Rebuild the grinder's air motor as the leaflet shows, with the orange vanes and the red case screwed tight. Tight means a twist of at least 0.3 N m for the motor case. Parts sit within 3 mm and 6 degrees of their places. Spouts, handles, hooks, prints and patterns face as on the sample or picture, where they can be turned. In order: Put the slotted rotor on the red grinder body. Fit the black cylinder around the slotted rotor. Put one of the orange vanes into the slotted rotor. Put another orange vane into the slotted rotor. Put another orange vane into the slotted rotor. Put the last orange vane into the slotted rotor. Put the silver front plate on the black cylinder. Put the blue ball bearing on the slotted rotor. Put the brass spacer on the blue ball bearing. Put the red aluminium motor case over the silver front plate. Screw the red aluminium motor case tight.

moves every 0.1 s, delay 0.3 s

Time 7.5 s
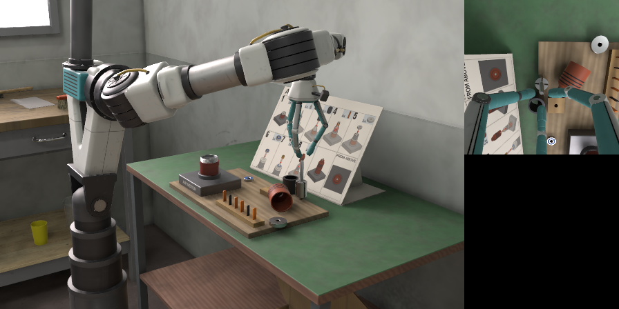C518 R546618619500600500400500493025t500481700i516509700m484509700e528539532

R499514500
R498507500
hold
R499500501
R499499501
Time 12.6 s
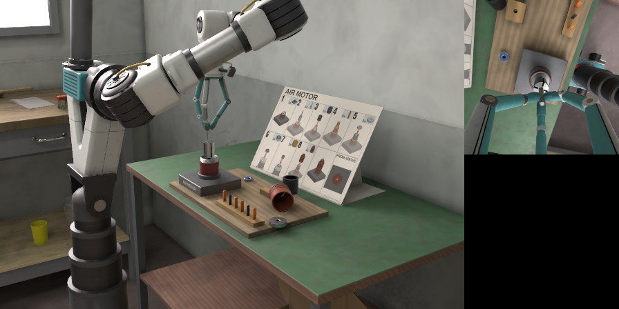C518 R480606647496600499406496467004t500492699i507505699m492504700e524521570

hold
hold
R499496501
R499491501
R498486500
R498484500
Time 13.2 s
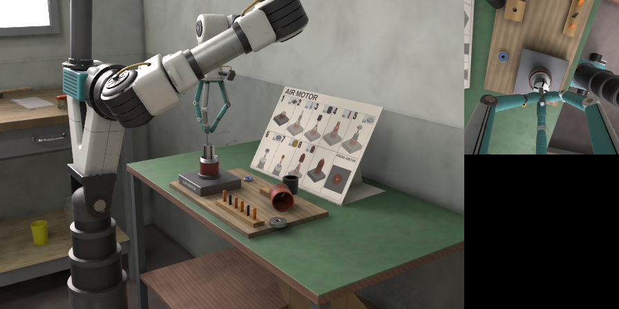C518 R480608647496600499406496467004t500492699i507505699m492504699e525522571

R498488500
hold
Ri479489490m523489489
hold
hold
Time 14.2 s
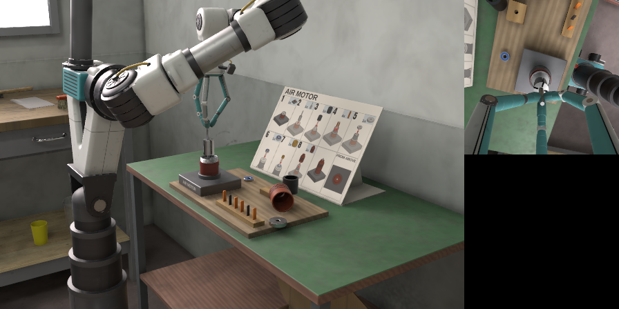C518 R480603647496600499406496465004t500492699i507505699m492505699e524521570

R498506500500499500500
R498506500e501501498
R498505500
hold
hold
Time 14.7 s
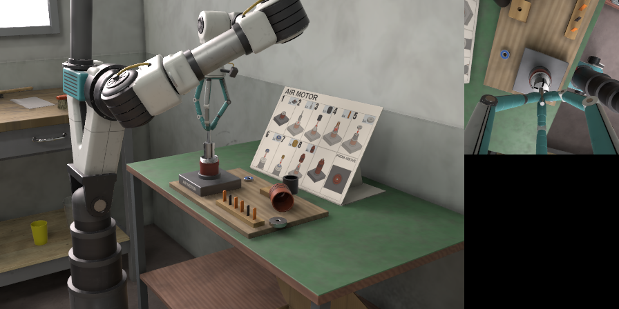C518 R480606647495600499408495461004t500492699i507505699m492505699e525522570

hold
hold
R499500501t500506498i489494495m512494495
R499500501500501500500t500499500i500500501m500500501
Ri501500500m499500500
R498499500500501499500t500498500i501501500m499501500
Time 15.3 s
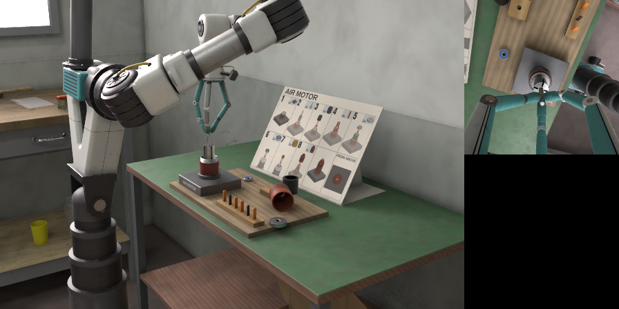C518 R480608647495600499408495461004t500492699i507505699m492505699e525522570

R498494500500500497500t500498500i501501499m498501499
R499488500501499495500t500497500i502501500
R505479498501499495500t500491501i507504500m493504500
R515475496t500486500i512506500m489506500
R532479492t500483500i515508500m486508500
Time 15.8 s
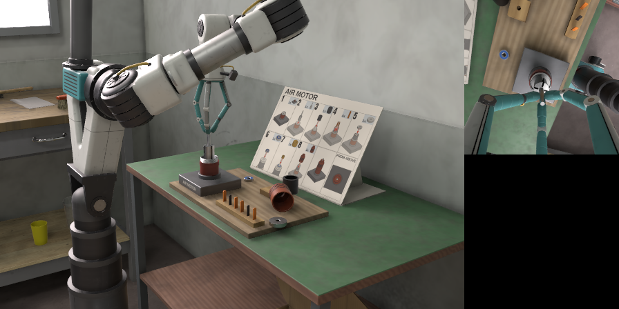C518 R480607647497600499408496461010t500489699i510506699m490506700e524521570

R548489489t500482500i516509500m485509500
R558498486t500487501i512507500m488507500
R561504486t500493500
R560510485e507519470
R558518486
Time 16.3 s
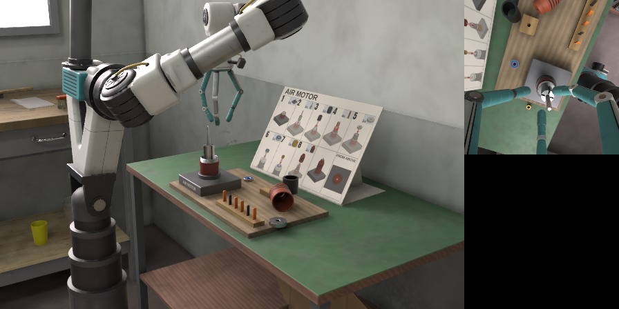C518 R493599644500600500408500461053t500467699i528517700m472516700e526522560

R554527487
R551535488
R546541489
R541545490
R536547492
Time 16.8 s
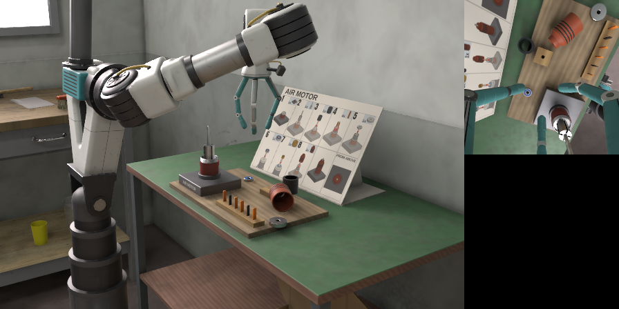C518 R519607638499600500408499461062t500463699i533519700m467519700e529532550

R531548493e506523495
R524542495
R517533496
R509519498
hold
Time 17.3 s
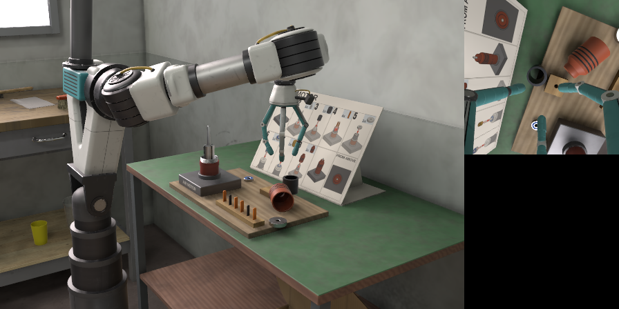C518 R536627635499600500408499461062t500463699i533519700m467519700e532542547

hold
R499499500
hold
hold
R498508500
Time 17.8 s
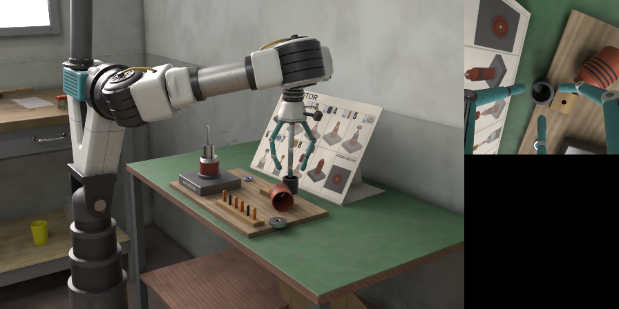C518 R540634634500600500408500461062t500463699i533519700m467519700e533544547

R498517500
R498525500
R499527500
R499522500
R498516500
hold
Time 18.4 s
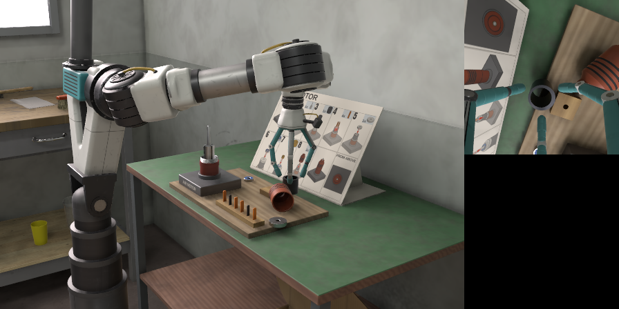C518 R540642634500600500408500461062t500463699i533519700m467519700e534548548

hold
R499500500
hold
hold
hold
Rt500505500i495497500m505497500
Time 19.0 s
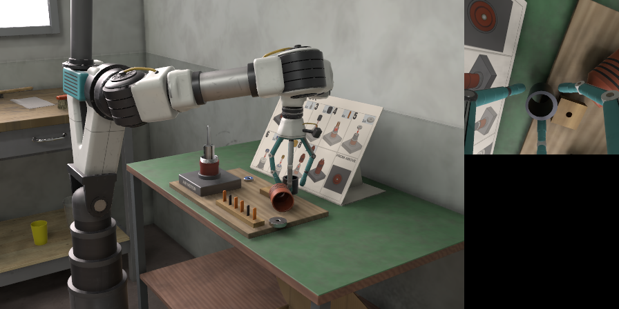C518 R540646634500600500408500461062t500463699i533519700m467519700e534550548

Rt500511500i490494500m510494500
Rt500506500i495497500m505497500
Rt500505499i493496498m507496498
Rt500501500i498499500m502499500
Rt500502500i496498499m504498499
Rt500508499i490494498m511494498
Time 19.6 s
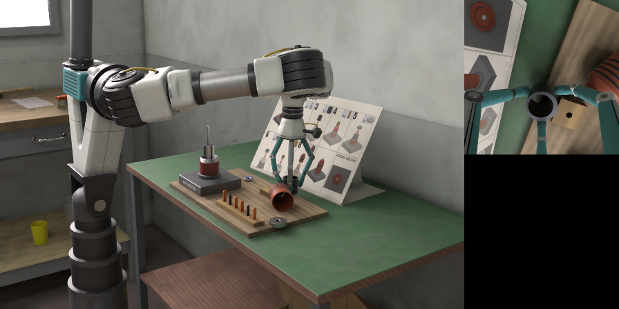C518 R540646634500600500408500461045t500471699i525515699m475515699e534550548

Rt500514496i482489494m518489494
R499496501t500516495i480488493m520488493
R498491501t500515496
R498480501t500514496
R497468501e496485495
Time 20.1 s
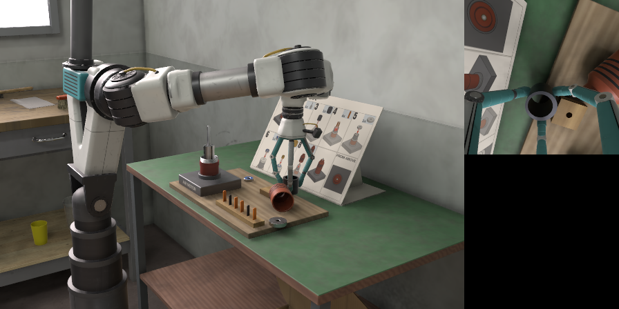C518 R540646634500600500408500461039t500474698i522513699m477513699e534550548

R493455501
R487445503
R480441504
R473440506
R465443508
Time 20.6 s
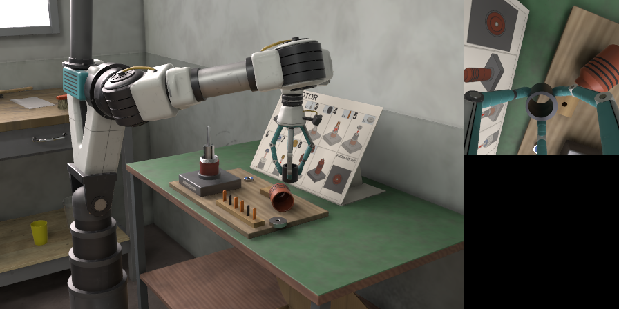C518 R538632634500600500408500461039t500474698i522513699m477513699e533543547

R457447510e492474507
R452452511e491472509
R448457512
R445461513
R443465513
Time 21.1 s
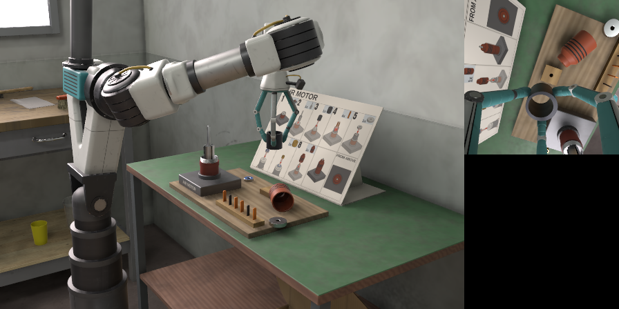C518 R523609637500600500408500461039t500474698i522513699m477513699e529532549

R442467514
R441469514
R440471514
R438475514e485474526
R447491512
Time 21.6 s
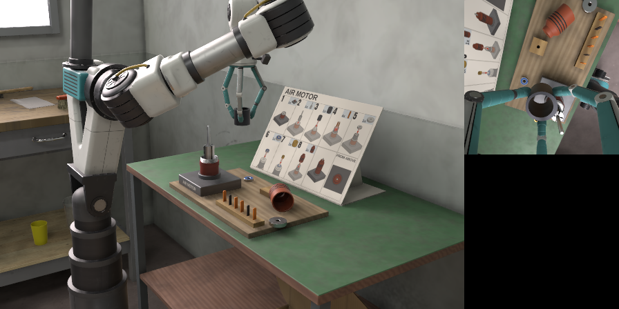C518 R499594643501600500408500461039t500474698i522513699m477513699e525521558

R464515508
R482536504
R494545501
R497542500
R497534499
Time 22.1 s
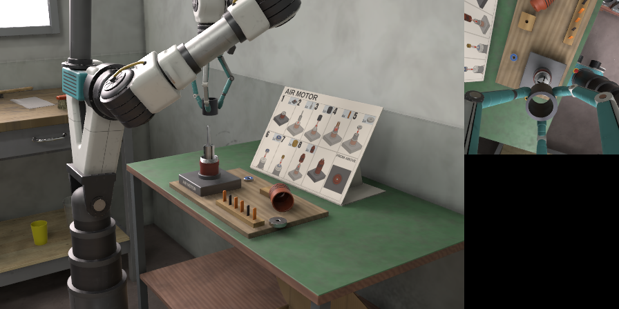C518 R480592647501600500408501461039t500474698i522513699m477513699e520513567

R498522500
R498511500
R499503500
hold
R499499501
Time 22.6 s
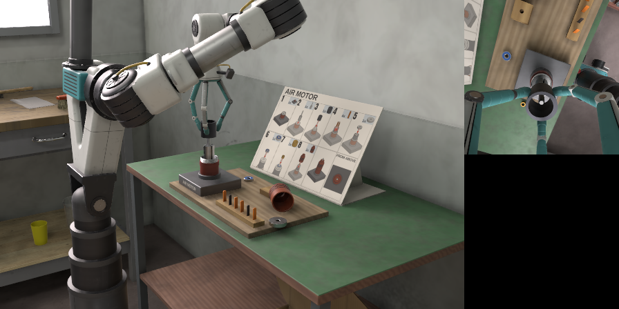C518 R480608646500600500408500461039t500474698i522513699m477513699e524520571

hold
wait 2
R498507500
R497514500
R498517501
R498513501
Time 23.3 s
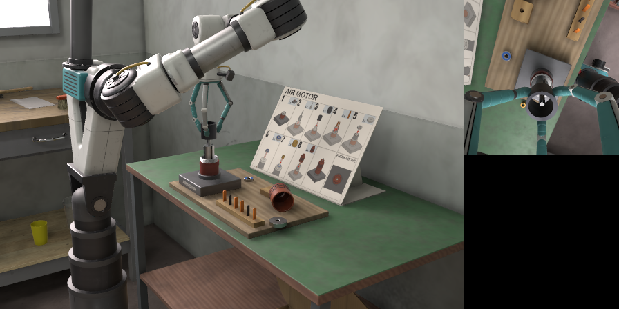C518 R480608647500600500408500461039t500474698i522513699m477513699e524521571

R498510500
R498510500t500513497i480489494m520489494e502504500
R499515500e503505500
R499520501
R499520501
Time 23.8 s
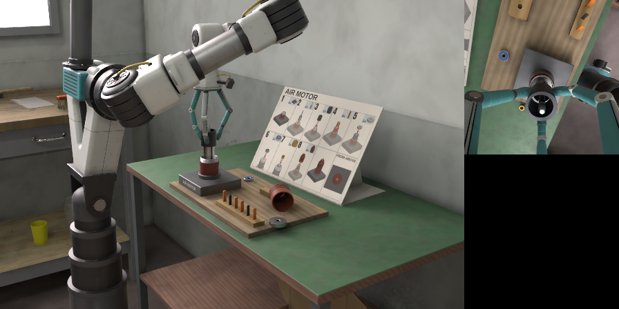C518 R480614647500600500408500461039t500474698i522513699m477513699e525523573

R499518501
R499514500
R498511500
hold
R498502501
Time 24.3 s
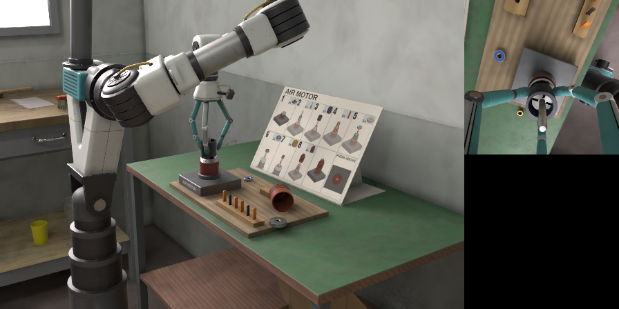C518 R480623647500600500408500461039t500474698i522513699m477513699e526526576

hold
hold
Rt500507498i490495497m510494497
Rt500500501i499500500m500500501
R498501500500501500500t500499500i501501500m499500500
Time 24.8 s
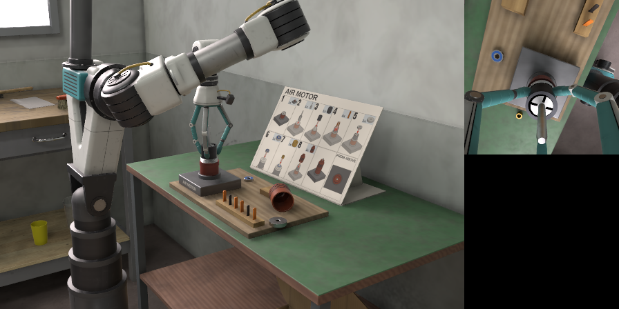C518 R480625647500600500408500461039t500474698i522513699m478513699e527527576

R499500500t500499500i501501500m498501500
R499496500500500500500t500498500i501501500
R499488500t500498500i502501500m498501500
R498475500t500493500i505503500m495503500
R498463500t500495500i505503500m495503500
R498452501m496502500
